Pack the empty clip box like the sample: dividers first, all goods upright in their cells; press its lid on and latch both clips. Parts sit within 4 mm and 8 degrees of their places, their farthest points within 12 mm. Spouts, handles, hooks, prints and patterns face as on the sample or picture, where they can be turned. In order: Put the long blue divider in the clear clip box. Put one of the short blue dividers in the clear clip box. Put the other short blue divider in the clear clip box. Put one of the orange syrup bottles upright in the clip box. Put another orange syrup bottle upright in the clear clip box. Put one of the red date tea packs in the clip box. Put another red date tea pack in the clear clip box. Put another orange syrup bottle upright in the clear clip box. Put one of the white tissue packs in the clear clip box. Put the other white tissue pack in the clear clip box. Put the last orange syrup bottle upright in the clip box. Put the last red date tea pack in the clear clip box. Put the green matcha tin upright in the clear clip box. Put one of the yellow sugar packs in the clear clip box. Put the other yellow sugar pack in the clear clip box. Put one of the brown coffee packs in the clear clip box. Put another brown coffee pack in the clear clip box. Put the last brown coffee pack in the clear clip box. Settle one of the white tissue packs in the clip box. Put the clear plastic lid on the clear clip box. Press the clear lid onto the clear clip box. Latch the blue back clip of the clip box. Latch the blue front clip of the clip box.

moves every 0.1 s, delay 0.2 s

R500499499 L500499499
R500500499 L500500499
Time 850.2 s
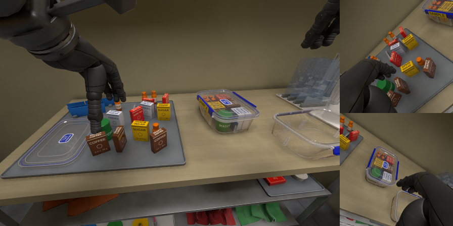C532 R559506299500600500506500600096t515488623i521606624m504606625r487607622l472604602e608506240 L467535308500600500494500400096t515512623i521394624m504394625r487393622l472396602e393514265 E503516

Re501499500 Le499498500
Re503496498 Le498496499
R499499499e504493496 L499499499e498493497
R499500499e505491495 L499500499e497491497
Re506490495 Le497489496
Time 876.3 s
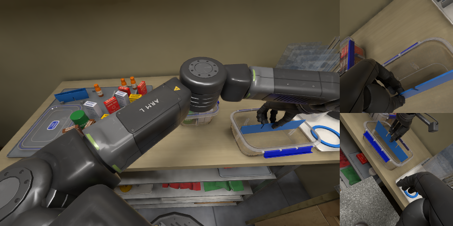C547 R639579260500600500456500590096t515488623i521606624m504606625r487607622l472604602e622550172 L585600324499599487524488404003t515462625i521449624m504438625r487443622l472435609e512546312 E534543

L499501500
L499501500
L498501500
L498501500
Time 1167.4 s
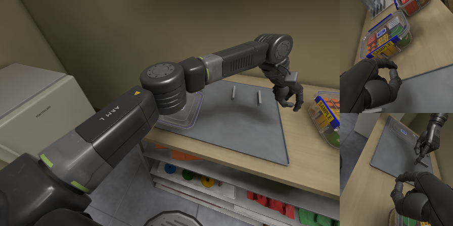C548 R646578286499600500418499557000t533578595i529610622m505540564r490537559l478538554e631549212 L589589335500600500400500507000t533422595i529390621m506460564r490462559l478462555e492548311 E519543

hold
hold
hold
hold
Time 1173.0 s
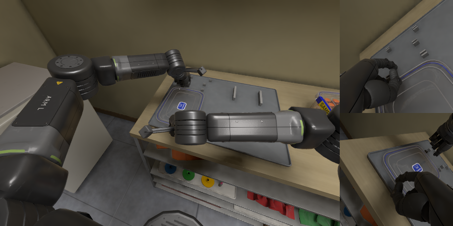C548 R502610317500600500491500600000t533578595i529610622m505540564r490537559l478538554e583556282 L513609387500600500466500406000t533422595i529390621m506460564r490462559l478462555e435549326 E519543

hold
L501499498
R502499499 L502498498
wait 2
R501499498
hold
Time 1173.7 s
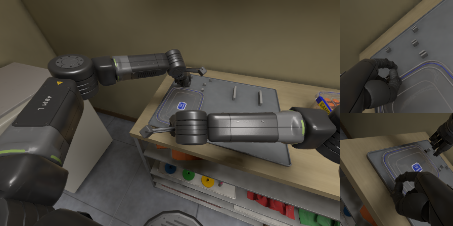C548 R502610317500600500491500600000t533578595i529610622m505540564r490537559l478538554e583556282 L513609386500600500466500406000t533422595i529390621m506460564r490462559l478462555e435549326 E519543

hold
R501504499 L501504498
R501509499 L501510498
R501515500 L501516498e503504500
R501516501501500500500 L500517498e502505500
R501512502 L499512496
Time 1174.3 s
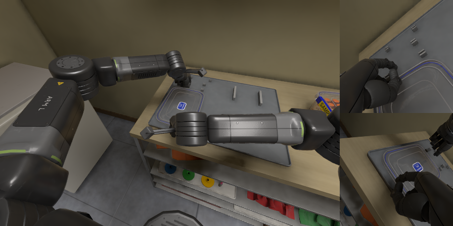C548 R502612317500600500491500600000t533578595i529610622m505540564r490537559l478538554e583558282 L513612386500600500466500406000t533422595i529390621m506460564r490462559l478462555e436551326 E519543

R502506504 L498507493
R502500505 L498500492
R503499505 L498499492
hold
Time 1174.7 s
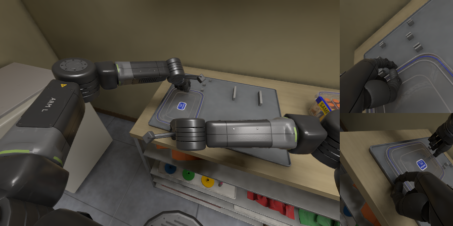C548 R502616319500600500491500600000t533578595i529610622m505540564r490537559l478538554e583560281 L513616385500600500466500406000t533422595i529390621m506460564r490462559l478462555e435552326 E519543

hold
hold
R501497500504501499500 L501492498495500502500
R501494501508501497500 L501484498491500504500
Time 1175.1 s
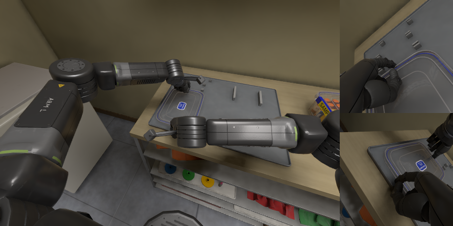C548 R503616320500600501490499600000t533578595i529608622m505540564r490537559l478538554e583560281 L512616384500600500466500406000t533422595i529386620m506460564r490462559l478462555e434552326 E519543

R501487501511501496500 L501474498489501504500
R502480501511500496500 L501469497490501504500
R503473501510500497500e498481502 L501463497491500503500
R504469501509500497500e501479501 L501460496491500503500
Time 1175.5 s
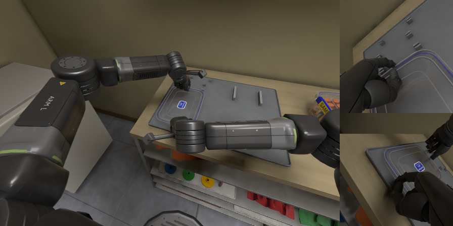C548 R503614320504599510490491599000t533578595i529605623m505540564r490537559l478538554e582558282 L512611383496599490466489406000t533422595i529385619m506460564r490462559l478462555e437548326 E519543

R507464500506500498500e504478499 L501459495494499502500
R510461499504499499500e511479495 L503460494497498501500
R518460496502496500500e522477489 L505461491499495501500
R528461492501493500500 L508461488500492501500
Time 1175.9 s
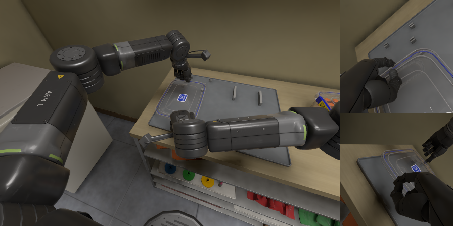C548 R504603321507598519488482598000t533578595i530603624m505540564r490537559l478538554e584551282 L512596383494598481468480407000t533422595i530382618m506460564r490462559l478462555e441541326 E519543

R546469485500487500500 L514470481500487501500
R563478481500482500500 L520480475500482500500e515483497
R577489479500478500500 L524490470499477500500e521485497
R581495479500476500500 L526495467499475500500
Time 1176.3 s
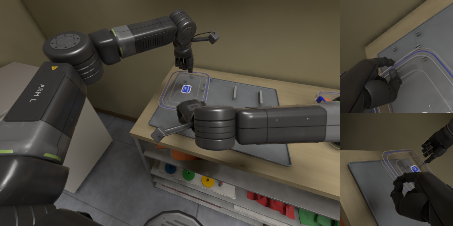C548 R516590317504598520475481595000t533578595i530602624m505540564r490537559l478538554e603545269 L516584378496598480480480404000t533422595i530381617m506460564r490462559l478462555e445534325 E519543

R577498482500477500500 L525499467499476500500
R572498486500478500500e543499412 L523500467500477500500
R566497491501479500500e526497427 L521499469500478500500
R561496494501480501500e516500441 L520499470500479500500
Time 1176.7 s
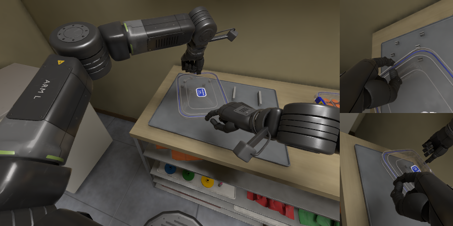C548 R543590309498598520447482583000t533578595i530602624m505540564r490537559l478538554e626546236 L524583368502598480511479403000t533422595i530381617m506460564r490462559l478462555e452531324 E519543

R558497496501481501500 L520500470499481500500
R551497498501483501500 L519499472499483500500
R544497499501485500500 L517500474499485500500
R532497500501488500500 L513499480499488500500
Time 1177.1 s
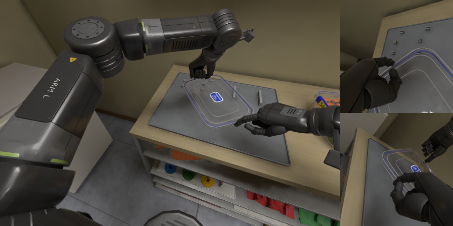C548 R566589306493598519428481567000t533578595i530602624m505540564r490537559l478538554e631548217 L532583358508598481536480409000t533422595i530381617m506460564r490462559l478462555e461530322 E519543

R521497500500492500500 L509499485499492500500
R509498501500496500500 L505499490
R502497501
hold
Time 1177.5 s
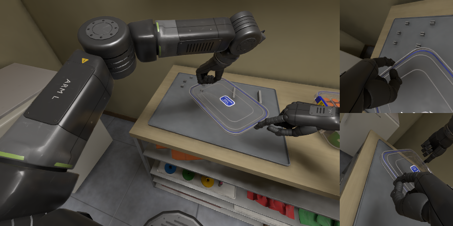C548 R577589306489598518419481555000t533578595i530602624m505540564r490537559l478538554e631550214 L536583352510598482550480416000t533422595i530381617m506460564r490462559l478462555e466530321 E519543

hold
hold
B501498499
B502492496
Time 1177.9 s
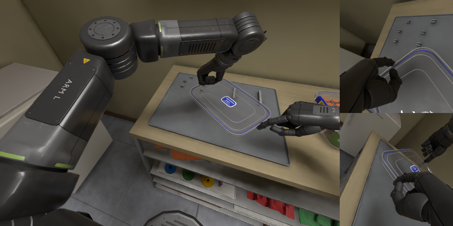C548 R578589306490598518418481554000t533578595i530602624m505540564r490537559l478538554e631550214 L536583352510598482550480416000t533422595i530381617m506460564r490462559l478462555e466530321 E519543

B503485493
B504477489
B506470485
B507463481
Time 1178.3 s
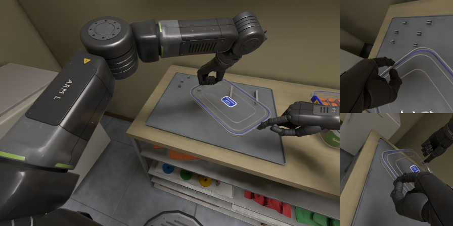C548 R579589306490598518418482554000t533578595i530602624m505540564r490537559l478538554e632550214 L537583352510598482550479416000t533422595i530381617m506460564r490462559l478462555e468530321 E519543

B508458479
B509452476
R498498500 B510447474
B511442471
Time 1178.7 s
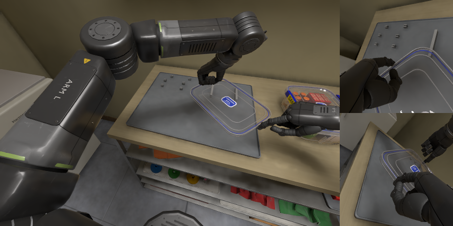C548 R579589306490598518418481554000t533578595i530602624m505540564r490537559l478538554e632550214 L536583352510598482550479416000t533422595i530381617m506460564r490462559l478462555e467530321 E519543

B511440470
B512436467
B512434467
B512433466
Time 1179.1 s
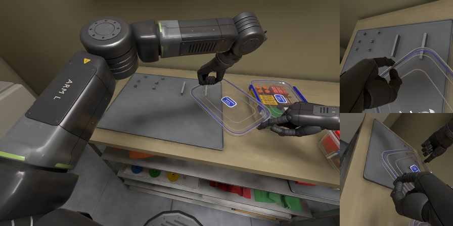C548 R578589306490598518418481554000t533578595i530602624m505540564r490537559l478538554e632550214 L536583351510598482550480416000t533422595i530381617m506460564r490462559l478462555e467530321 E519543

B512432466
B512433466
L500499497 B512434467
B511436469
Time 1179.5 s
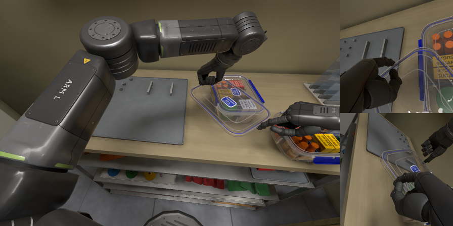C548 R578589305489598518418481554000t533578595i530602624m505540564r490537559l478538554e631550214 L536583351510598482550480416000t533422595i530381617m506460564r490462559l478462555e466530321 E519543

B511439470
B510444472
B510448473
B509453476
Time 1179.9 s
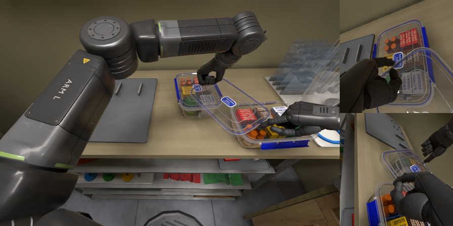C548 R578589306489598518418481555000t533578595i530602624m505540564r490537559l478538554e630550214 L536583352509598482550480416000t533422595i530381617m506460564r490462559l478462555e465530321 E519543

B508459479
B507465482
B506471486
B504478490
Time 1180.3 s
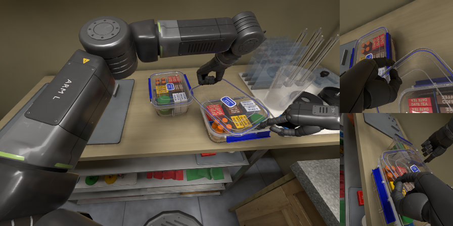C548 R578589306489598518418481555000t533578595i530602624m505540564r490537559l478538554e631550214 L536583352510598482550480416000t533422595i530381617m506460564r490462559l478462555e465530321 E519543

B502486493
B501494496
hold
hold
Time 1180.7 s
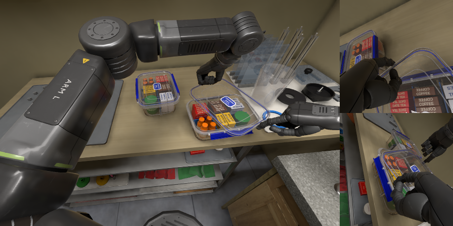C548 R577589306489598518418481555000t533578595i530602624m505540564r490537559l478538554e630550215 L535583352509598482550480416000t533422595i530381617m506460564r490462559l478462555e465530321 E519543

hold
hold
hold
hold
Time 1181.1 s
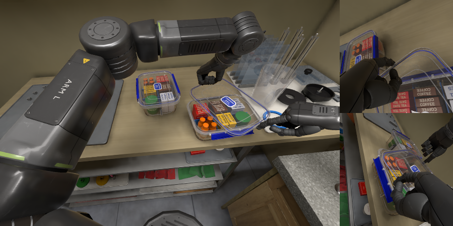C548 R578589306490598518418481554000t533578595i530602624m505540564r490537559l478538554e632550214 L536583352510598482550479416000t533422595i530381617m506460564r490462559l478462555e467530321 E519543

hold
hold
R495501502499501501500 L500504497
R494505503498501502500 L500510496498501500500
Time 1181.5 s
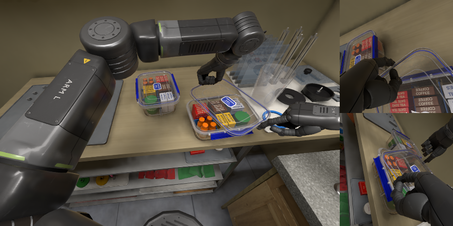C548 R578589306490598518418481554000t533578595i530602624m505540564r490537559l478538554e631550214 L536583352510598482550480416000t533422595i530381617m506460564r490462559l478462555e466530321 E519543

R493512504497501503500 L499518497496501501500
R494516504497501503500 L499521497495501502500
R496516503497501503500 L499520496
R500513503 L498516494
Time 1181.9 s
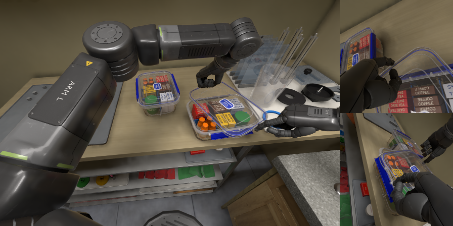C548 R577593306487598514419481555000t533578595i530600625m505540564r490537559l478538554e631551216 L535588352508597479550478417000t533422595i530379616m506460564r490462559l478462555e467533322 E519543

R506507507499501502500 L493509490500500498500
R511503511499501503500 L487504486501500497500
R513499515498501503500 L484501483502500496500
R514499517498501503500 L484501481503501496500
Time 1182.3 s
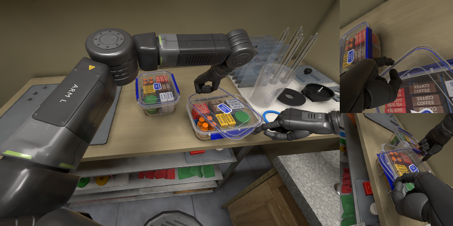C548 R579598308484598512419480556000t533578595i530600625m505540564r490537559l478538554e631553218 L533592350509597479551477417000t533422595i529379616m506460564r490462559l478462555e463535323 E519543

R513499518497500503500 L486500480503501496500e479494502
R512499518497500503500 L487500479503501496500
R511498519497500503500 L488500478503501497500
R509499520497500502500 L489501477503501497500
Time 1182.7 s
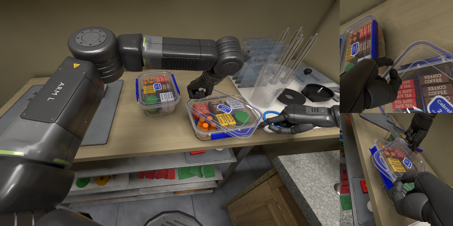C548 R586599314480598508420479556000t533578595i528600625m505540564r490537559l478538554e630555224 L527594344513598483550479416000t533422595i528379616m506460564r490462559l478462555e455534324 E519543

R508498521496500502500 L491500477503501498500
R506498522496500502500 L492500477503501498500
R505498522496500502500 L494501476503501498500
R503498522496499501500e490498528 L495501476504501498500
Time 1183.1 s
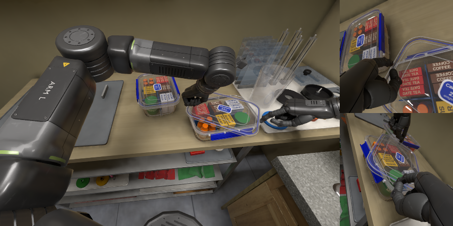C548 R590599321477597503421479557000t533578595i527600625m505540564r490537559l478538554e628556232 L523594337515598488551481416000t533422595i526380617m506460564r490462559l478462555e450534325 E519543

R501497522496499501500e489496529 L497501475504501498500e500496498
R499496523496499501500 L498501475504502498500
R498496523496499500500 L500500475504502499500
R496497522496499500500 L501500476504502499500
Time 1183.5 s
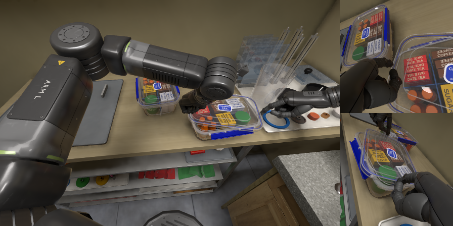C548 R593598329475597498421481558000t533578595i526599625m505540564r490537559l478538554e624554242 L521594328517598493551485415000t533422595i525381618m506460564r490462559l478462555e449531324 E519543

R495497518497499500500 L503500480503502499500
R494497513498499500500 L503500485502502499500
R494497507 L503499491
L502499495501502500500
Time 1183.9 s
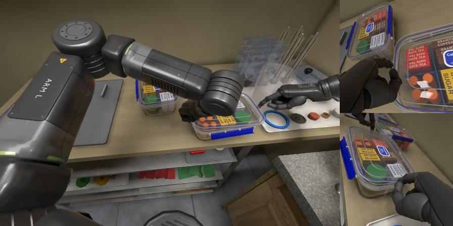C548 R593597336475597494421483559000t533578595i525600625m505540564r490537559l478538554e619554251 L521595321517598497551488415000t533422595i524383619m506460564r490462559l478462555e452531324 E519543

hold
hold
hold
hold
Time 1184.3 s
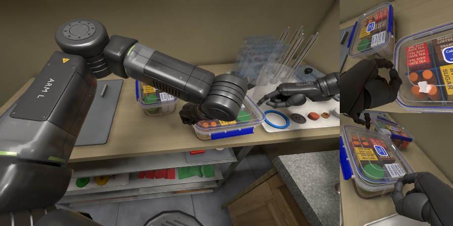C548 R593597337475597494421484559000t533578595i525600625m505540564r490537559l478538554e618554252 L521595320517599498552489415000t533422595i524384619m506460564r490462559l478462555e453531324 E519543

hold
R494500501502498501500 L503499498502501500500
R494503502503497502500 L503501497504500500500
R494506502503497502500 L503503496504500501500
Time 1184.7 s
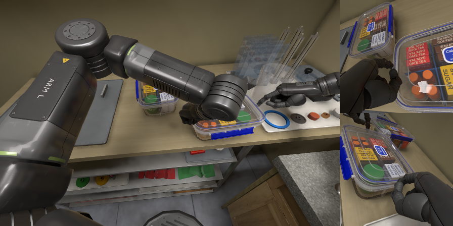C548 R593597337475597495421483559000t533578595i525600625m505540564r490537559l478538554e618554252 L521595320516599498552490415000t533422595i524384619m506460564r490462559l478462555e453531323 E519543

R495506501502497501500 L502505497
R498501500502498498500 L499504498500502503500e505498499
R501496500501498495500 L495501499499502505500e504492498
R504493500501498494500 L492498498499502506500e503487496
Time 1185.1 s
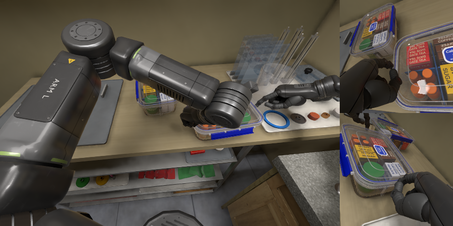C548 R593600338475597497420481557000t533578595i525601624m505540564r490537559l478538554e618556252 L520597319514599501554494416000t533422595i524385619m506460564r490462559l478462555e456531323 E519543

R505493500501499494500 L491498498500502505500e503486495
R504491500 L493497499500501503500e501485495
R502488500500500498500 L496494499e501486495
R499482500500499498500 L498489500e499486495
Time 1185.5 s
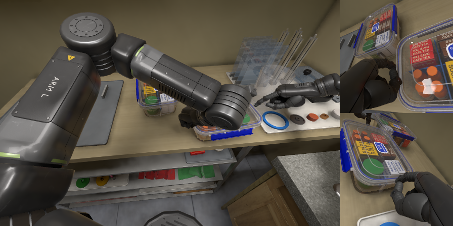C548 R596598339481598498418486556000t533578595i528610622m505540564r490537559l478538554e618554253 L518597319507600501553497415000t533422595i529390621m506460564r490462559l478462555e457526322 E519543

R495480499499499496500 L499487499e499486495
R490485498499499493500 L501486500499500500500e499489496
R486490499499499490500 L505486501497500500500e499491497
R484495499498499488500 L510491503495500499500
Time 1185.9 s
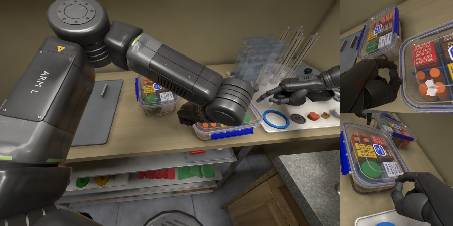C548 R595592338486599497417490555000t533578595i528610622m505540564r490537559l478538554e618549253 L518593319507600500553496415000t533422595i529390621m506460564r490462559l478462555e457521320 E519543

R483496500498499487500 L515496504494500499500
R483495499498499488500 L516499504494500499500
R485496499499499488500 L514499503494501499500
R488496499499500491500 L510499502495500499500
